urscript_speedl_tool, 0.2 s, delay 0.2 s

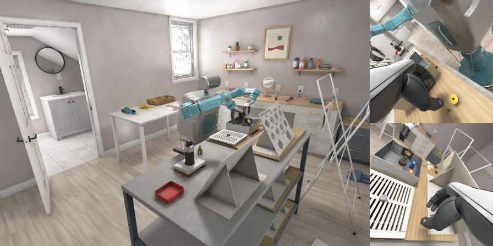R 352 472 1390, 0 100 0, 92 0 39, 27, tips 15 26 125, 21 68 126, 5 68 126. L 567 557 1879, 0 100 -1, 80 0 60, 45, tips 16 -17 124, 21 -77 126, 4 -77 125. Base. Camera 665, -1 32 95, 100 4 0

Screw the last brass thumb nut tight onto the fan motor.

speedl(in_tool([0.000, 0.000, 0.000, 0.00, 0.00, 0.00]), a=5) # right
rq_move(182) # right
set_thumb([0.000, 0.000, 0.000]) # right
set_index([0.000, 0.000, 0.000]) # right
set_middle([0.000, 0.000, 0.000]) # right
speedl(in_tool([0.006, 0.007, 0.069, 0.01, 0.04, -0.07]), a=5) # left
rq_move(136) # left
set_thumb([0.000, 0.000, 0.000]) # left
set_index([0.000, 0.000, 0.000]) # left
set_middle([0.000, 0.000, 0.000]) # left
set_base([0.000, 0.000, 0.00])
